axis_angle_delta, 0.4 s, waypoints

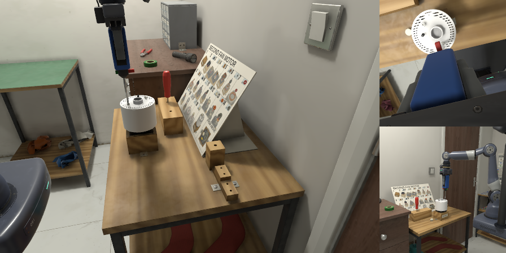R 406 232 317, 1 1 -100, 4 -100 -1, 42. Base. Camera 435 -463 468, 20 85 -50, 97 -23 -1

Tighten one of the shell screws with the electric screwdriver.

position: 0.0 0.0 0.1; rotation: -0.52 -0.41 0.75 0.3; gripper: 3.2
base: 0.0 0.0 0.0
